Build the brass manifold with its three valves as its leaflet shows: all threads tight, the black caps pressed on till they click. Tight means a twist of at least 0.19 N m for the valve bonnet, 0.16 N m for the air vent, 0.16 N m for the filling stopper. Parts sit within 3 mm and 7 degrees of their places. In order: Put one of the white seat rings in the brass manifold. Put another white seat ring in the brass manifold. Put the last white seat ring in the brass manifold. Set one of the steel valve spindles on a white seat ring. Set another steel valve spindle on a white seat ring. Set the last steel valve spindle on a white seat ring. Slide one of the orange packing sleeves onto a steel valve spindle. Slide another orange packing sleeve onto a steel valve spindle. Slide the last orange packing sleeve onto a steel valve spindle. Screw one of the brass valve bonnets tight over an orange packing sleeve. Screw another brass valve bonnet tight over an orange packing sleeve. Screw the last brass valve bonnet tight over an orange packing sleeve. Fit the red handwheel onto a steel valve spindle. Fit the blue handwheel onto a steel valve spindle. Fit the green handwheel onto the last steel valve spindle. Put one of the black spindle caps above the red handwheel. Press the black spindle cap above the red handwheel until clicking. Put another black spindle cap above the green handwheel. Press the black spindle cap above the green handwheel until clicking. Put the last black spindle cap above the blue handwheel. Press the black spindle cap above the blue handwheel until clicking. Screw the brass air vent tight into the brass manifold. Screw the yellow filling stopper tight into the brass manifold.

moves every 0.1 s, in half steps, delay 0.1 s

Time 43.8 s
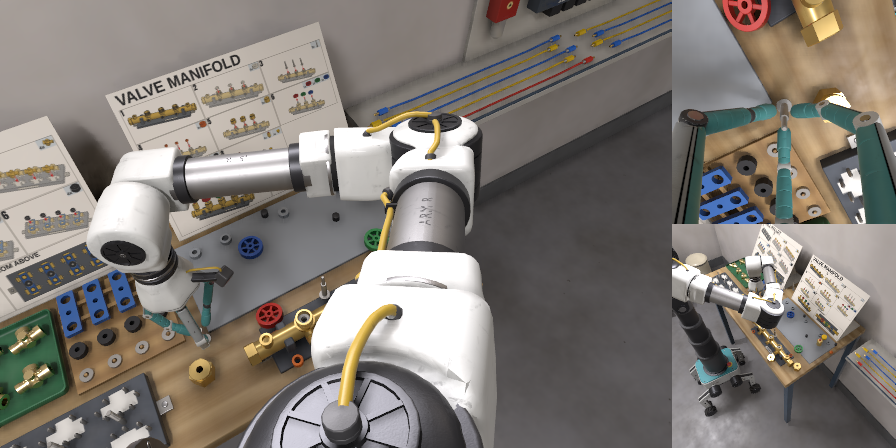C554 R438681326500600500454500411016t500485699i512507700m487507699e525598339

Rt500505500i495497500m504498500
Rt500505500i495497500m504498500
Rt500505500i495497500m504498500
Rt500503499i496498498m504498499
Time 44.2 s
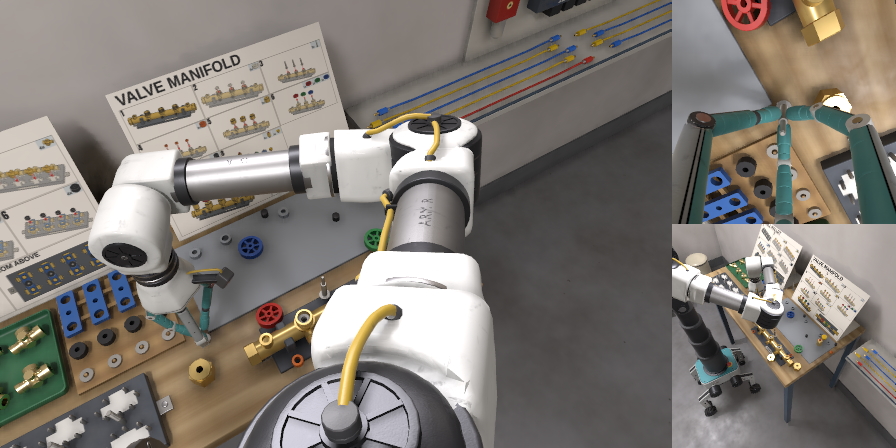C554 R438681326500600500454500411007t500490700i508504700m490506700e525599339

Rt500506497i491495495m509495496
Rt500510495i486491492m514491493
hold
Ri486492494m513492494
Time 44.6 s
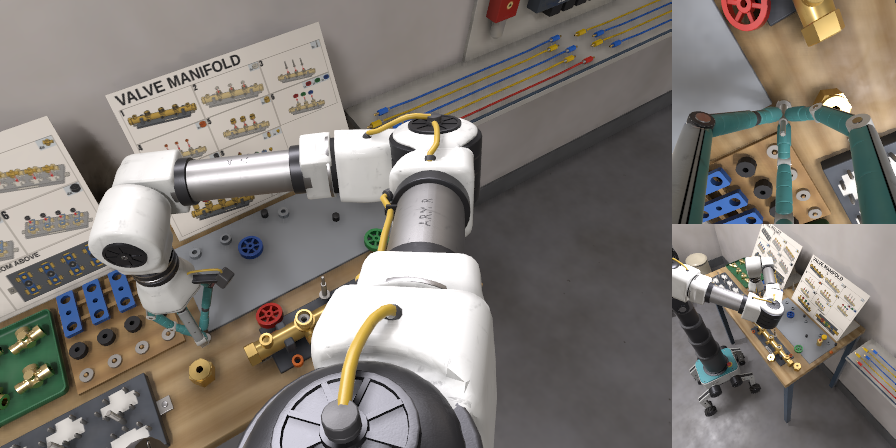C554 R438681326500600500454500411005t500491699i507504699m492505699e525599339

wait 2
R502484498
R508470497
R532454500
R559446502
